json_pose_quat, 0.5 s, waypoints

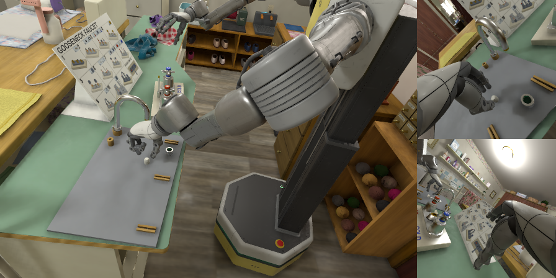R 698 -209 1032, 27 55 -79, 35 71 62, 104, tips 9 -10 133, 25 112 135, 6 113 135, -11 113 131. L 536 408 901, 0 0 -100, -99 11 0, 29, tips 15 -28 134, 25 -73 135, 7 -73 135, -11 -43 72. Base. Camera 273 934 1479, 11 -75 -66, -96 -25 12
{"right": {"position": [0.698, -0.209, 1.032], "rotation": [0.074, 0.216, 0.920, 0.317], "gripper": 0.104, "thumb": [0.009, -0.010, 0.133], "index": [0.025, 0.112, 0.135], "middle": [0.006, 0.113, 0.135], "ring": [-0.011, 0.113, 0.131]}, "left": {"position": [0.536, 0.408, 0.901], "rotation": [0.000, 0.666, -0.746, 0.002], "gripper": 0.029, "thumb": [0.015, -0.028, 0.134], "index": [0.025, -0.073, 0.135], "middle": [0.007, -0.073, 0.135], "ring": [-0.011, -0.043, 0.072]}, "base": [0.000, 0.000, 0.000]}

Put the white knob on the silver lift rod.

{"right": {"middle": [0.007, 0.113, 0.135]}, "left": {"position": [0.536, 0.408, 0.866], "rotation": [0.000, 0.666, -0.746, 0.000], "middle": [0.007, -0.074, 0.135]}}
